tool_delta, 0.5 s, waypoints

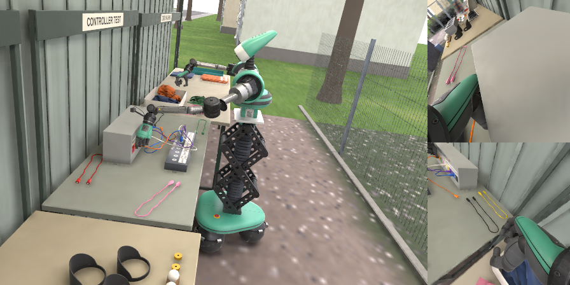R -174 609 2666, 14 96 -25, -89 0 -46, 16, tips 17 25 107, 17 68 108, 6 44 75, -10 41 66, -21 39 60. L -320 764 1743, -17 98 10, 5 -9 99, 0, tips 13 -38 103, 18 -60 108, 7 -45 63, -10 -43 56, -22 -42 51. Base. Camera 1646, 5 36 93, 99 -13 0

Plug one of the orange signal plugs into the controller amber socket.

R497502501500500500499t499500500i500500500m500500501r500500500l500500499 L498501499499500502500t500501500i500501500m500500500r500501500l500500500 B500500499
